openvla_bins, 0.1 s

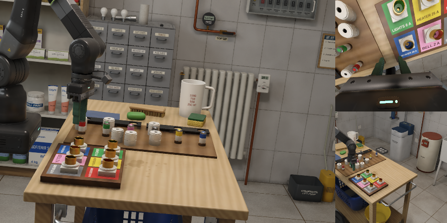R -285 23 1806, -10 97 23, -25 20 -95, 40. Base. Camera 1447, 10 -96 -24

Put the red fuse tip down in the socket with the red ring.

127 123 147 127 133 129 92 128 128 128
